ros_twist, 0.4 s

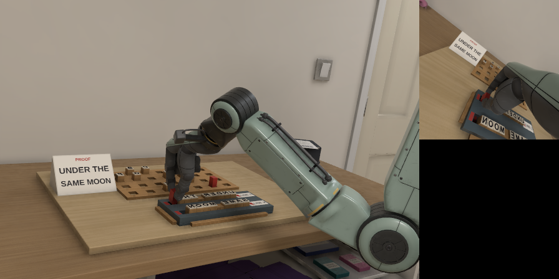R 544 178 69, 15 -2 -99, 98 -15 15, 4, tips 20 41 148, 21 73 150, 8 54 76, -13 51 67. Camera -211 729 398, 75 -62 -22, -61 -78 12

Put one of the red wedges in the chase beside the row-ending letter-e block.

twist: {linear: {x: 0.013, y: -0.001, z: -0.008}, angular: {x: 0.03, y: 0.23, z: 0.00}}
gripper: {position: 0.000}
thumb: {thumb_x: 0.000, thumb_y: 0.000, thumb_z: 0.000}
index: {index_x: 0.000, index_y: 0.000, index_z: 0.000}
middle: {middle_x: 0.000, middle_y: 0.000, middle_z: 0.000}
ring: {ring_x: 0.000, ring_y: 0.000, ring_z: 0.000}
